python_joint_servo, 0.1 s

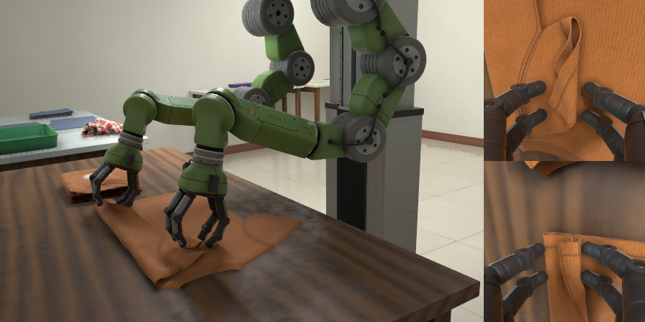R joints -8 -27 73 54 155 90 -29, 559 -129 806, 42 7 -91, -89 -16 -42, 39, tips 18 -28 146, 18 27 146, -18 27 146, -18 -28 146. L joints -4 -39 55 95 36 -118 53, 421 188 806, 27 4 -96, -95 -16 -27, 40, tips 18 28 147, 18 -28 146, -18 -28 147, -18 29 147. Torso joints 668. Base. Camera 592 994 1156, -32 -92 -24, -94 34 -5
right.servo_j([-0.134, -0.470, 1.276, 0.950, 2.697, 1.570, -0.508])
right.gripper.move(0.039)
right.move_thumb(0.018, -0.028, 0.146)
right.move_index(0.018, 0.027, 0.146)
right.move_middle(-0.018, 0.027, 0.146)
right.move_ring(-0.018, -0.028, 0.146)
left.servo_j([-0.077, -0.679, 0.958, 1.662, 0.624, -2.053, 0.923])
left.gripper.move(0.040)
left.move_thumb(0.018, 0.028, 0.147)
left.move_index(0.018, -0.028, 0.146)
left.move_middle(-0.018, -0.028, 0.147)
left.move_ring(-0.018, 0.029, 0.147)
torso.move(0.668)
base.move(0.000, 0.000, 0.000)

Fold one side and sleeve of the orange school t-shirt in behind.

right.servo_j([-0.133, -0.472, 1.279, 0.952, 2.695, 1.573, -0.509])
right.gripper.move(0.041)
right.move_index(0.018, 0.029, 0.146)
right.move_middle(-0.018, 0.029, 0.146)
left.servo_j([-0.078, -0.682, 0.964, 1.664, 0.628, -2.061, 0.928])
left.move_thumb(0.018, 0.028, 0.146)
left.move_index(0.018, -0.029, 0.147)
left.move_middle(-0.018, -0.029, 0.146)
